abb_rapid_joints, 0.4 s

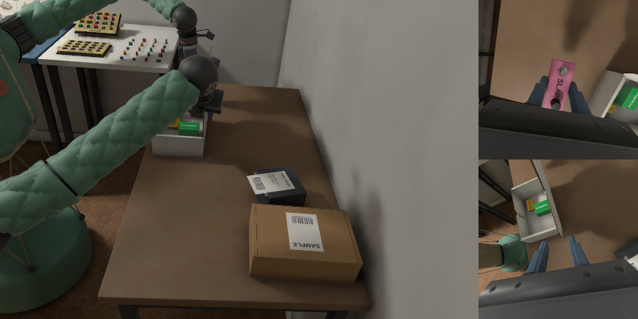R joints 88 54 -67 97 116 -83 -36, 796 -236 213, 2 61 -79, 99 -11 -6, 37. L joints 115 51 -107 112 95 -81 65, 748 230 119, 19 1 -98, 9 -100 1, 40. Torso joints 458. Base. Camera 830 -1079 704, 8 79 -60, 100 -3 9
T_ROB_R: MoveAbsJ [87.6,53.6,-67.1,97.5,116.4,-82.7,-35.8], vmax, fine, tool0;
T_ROB_R: g_MoveTo 37.3;
T_ROB_L: MoveAbsJ [114.6,50.6,-107.0,112.5,95.0,-81.1,65.2], vmax, fine, tool0;
T_ROB_L: g_MoveTo 39.9;
Set_torso [457.7];
Set_base [0.0,0.0,0.0];

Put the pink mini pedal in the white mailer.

T_ROB_R: MoveAbsJ [86.8,52.6,-66.3,95.3,117.9,-83.8,-42.2], vmax, fine, tool0;
T_ROB_L: MoveAbsJ [113.9,41.4,-105.3,113.7,96.8,-80.1,69.4], vmax, fine, tool0;
T_ROB_L: g_MoveTo 33.2;
Set_base [-0.1,-0.1,-0.1];
